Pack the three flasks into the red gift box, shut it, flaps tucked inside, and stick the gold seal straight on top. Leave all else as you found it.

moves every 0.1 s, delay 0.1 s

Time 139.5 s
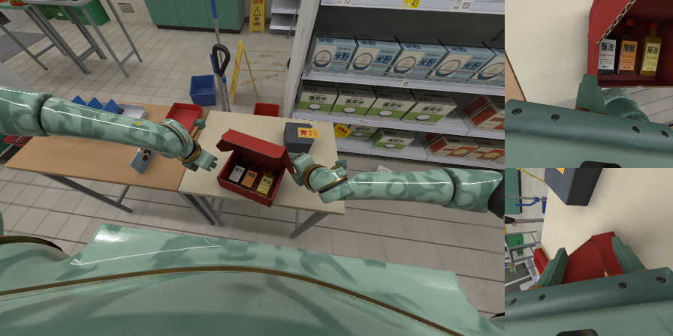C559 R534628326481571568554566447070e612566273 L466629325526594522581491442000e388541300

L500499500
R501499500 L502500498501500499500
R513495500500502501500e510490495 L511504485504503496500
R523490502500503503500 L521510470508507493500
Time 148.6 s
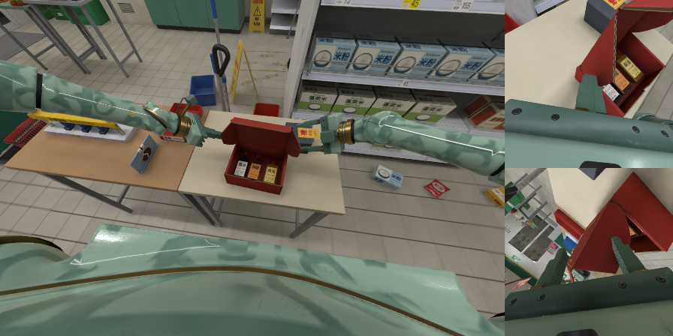C559 R537609342424556533525572436070e620556268 L472619351571565528539498408000e392532303

R497480501507487505500 L503497507503503500500
R498487500505492504500 L502498504
R499495500
hold
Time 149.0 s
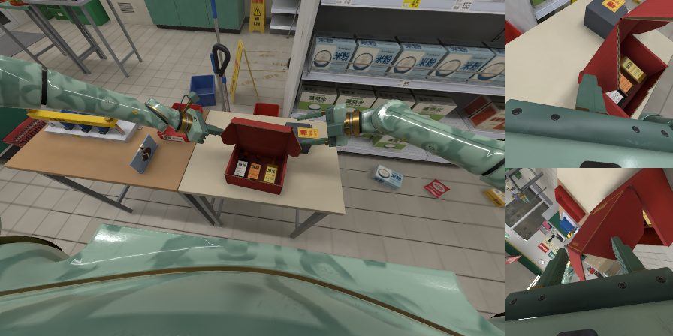C559 R537603343417549527528578444070e619559268 L473618353571564528536500407000e394531304

hold
R493503495499500500510 L503502494
R487506491498501500500 L507504488
R484505491 L509503487
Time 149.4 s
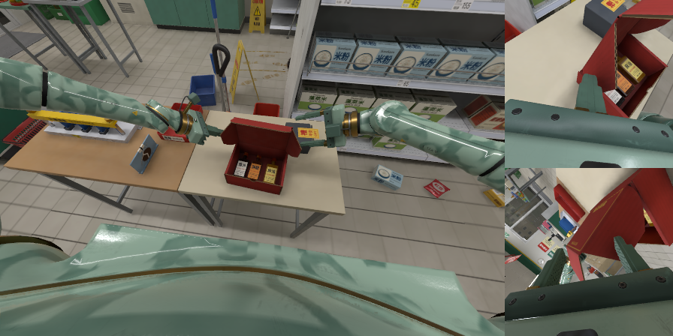C559 R534604341417550527528577443079e619559268 L475619351571564528536500407000e393533304

R483502493 L510501488
R483501496 L512500490
R483501498e494498509 L513500492
R484500500e494498509 L513500494
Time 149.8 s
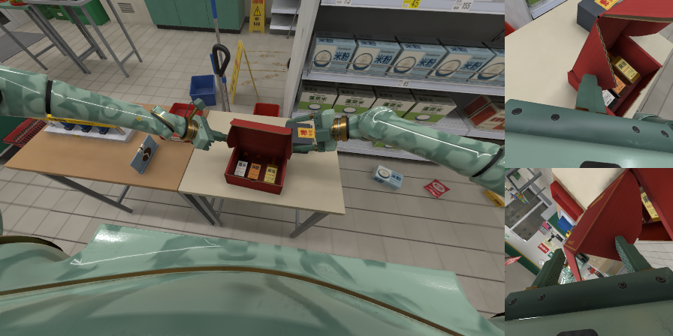C559 R527605339418550527528577443080e617559271 L480620347571565528536500407000e393536304

R487499502e494499508 L511499496
R492499501e496500505 L507499497
Re499500501
hold
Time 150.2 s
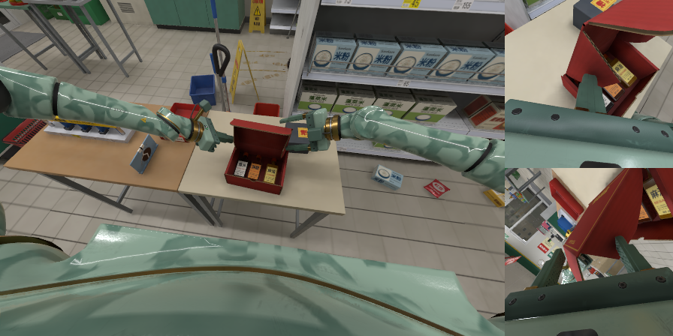C559 R523605340418550527528577443080e616559273 L483620346571565528536500407000e394537304

hold
R500501499504500499500
R499503499507500498500
R499504498508500498500
